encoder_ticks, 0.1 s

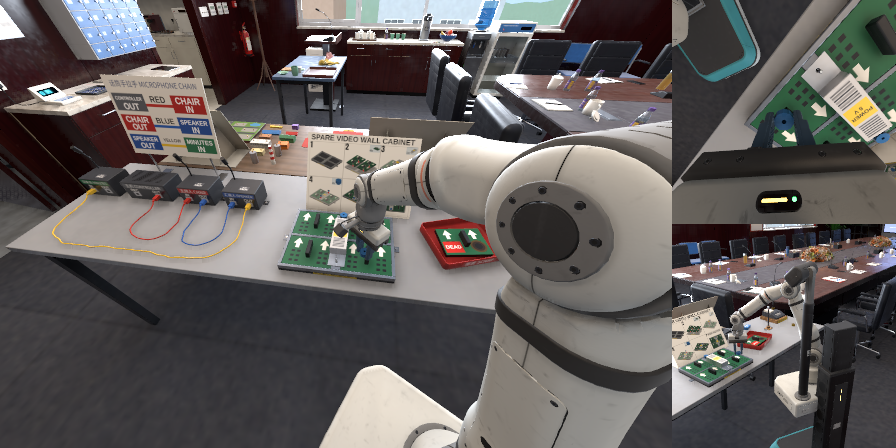R joints -49 17 112 -1 51 -114, 365 350 908, 1 0 -100, 29 96 0, 26. Torso joints 395. Base. Camera -10 196 1428, 58 39 -71, 56 -83 0
1489,2243,3324,2041,2624,756,26,395,0,0,2048

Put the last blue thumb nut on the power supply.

1437,2278,3275,2050,2635,513,0,395,0,0,2048
